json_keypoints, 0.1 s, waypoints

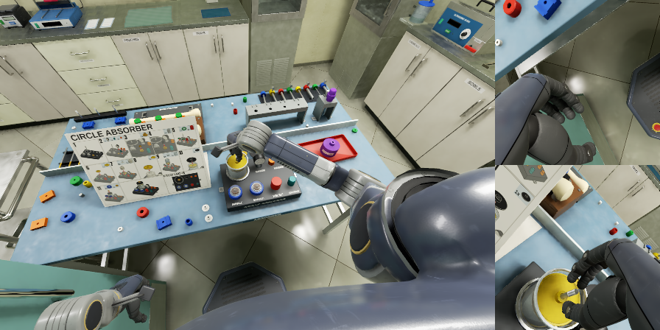R 518 -117 161, 0 0 -100, 99 12 0, 22, tips 14 28 125, 24 65 125, 6 65 125, -10 42 60, -22 41 54. L 158 252 93, -47 0 -88, -88 0 47, 40, tips 15 -19 124, 21 -74 125, 4 -74 126, -12 -75 122, -27 -77 109. Base. Head -18 56. Camera 99 -22 738, 53 -17 -83, -31 -95 0
{"right": {"points": [517.8, -117.1, 281.1, 496.9, -119.3, 161.1, 538.9, -114.4, 161.1], "thumb": [14.3, 27.9, 124.8], "index": [23.8, 65.2, 125.3], "middle": [5.6, 65.2, 125.5], "ring": [-9.7, 42.3, 59.9], "little": [-21.7, 40.9, 54.4]}, "left": {"points": [213.7, 252.2, 199.4, 131.1, 252.1, 107.4, 184.0, 252.2, 79.4], "thumb": [15.1, -19.4, 124.5], "index": [20.9, -74.5, 125.4], "middle": [4.2, -74.0, 125.5], "ring": [-12.4, -75.1, 121.7], "little": [-27.5, -77.3, 109.1]}, "base": [0.0, 0.0, 0.000], "head": [-0.319, 0.983]}

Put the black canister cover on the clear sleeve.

{"right": {"points": [519.4, -118.7, 294.1, 496.5, -121.2, 174.2, 541.7, -116.0, 174.0], "thumb": [15.3, 24.8, 124.9], "index": [23.7, 68.2, 125.3], "middle": [6.1, 68.2, 125.5], "ring": [-9.7, 40.8, 62.0], "little": [-21.1, 40.0, 56.1]}, "left": {"points": [213.5, 253.2, 199.2, 131.1, 253.0, 107.1, 183.7, 253.1, 79.2], "thumb": [15.3, -18.8, 124.6], "index": [20.9, -73.9, 125.9], "middle": [4.1, -74.0, 125.6], "little": [-27.4, -77.2, 109.1]}, "base": [0.4, 0.0, 0.000], "head": [-0.318, 0.976]}
